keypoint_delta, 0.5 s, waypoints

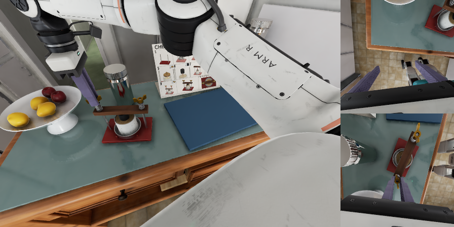R -264 272 328, 0 100 0, 30 0 -95, 19. L -376 226 17, 0 100 0, 86 0 52, 128. Base. Head -31 46. Camera 455, 0 72 69, 100 0 0

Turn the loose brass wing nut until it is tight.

R500500500510500539490500461 L500500500 B500500500
